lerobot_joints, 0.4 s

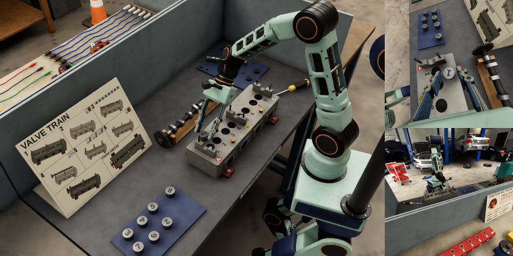R joints 24 20 0 118 43 56 54, 452 -16 127, 16 54 -83, 96 -30 -1, 46. Torso joints 355. Base. Camera 168 913 1140, 24 -66 -72, -94 -34 0
{"j1.pos": 23.7, "j2.pos": 19.9, "j3.pos": -0.2, "j4.pos": 118.3, "j5.pos": 42.7, "j6.pos": 55.5, "j7.pos": 54.3, "grip.pos": 33, "t1.pos": 355.4, "forward.pos": 0.0, "left.pos": 0.0, "turn_left.pos": 0.0}

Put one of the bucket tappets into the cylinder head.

{"j1.pos": 9.0, "j2.pos": 15.8, "j3.pos": -3.3, "j4.pos": 116.3, "j5.pos": 22.3, "j6.pos": 49.3, "j7.pos": 80.7, "grip.pos": 33, "t1.pos": 355.3, "forward.pos": 0.0, "left.pos": -0.1, "turn_left.pos": 0.0}
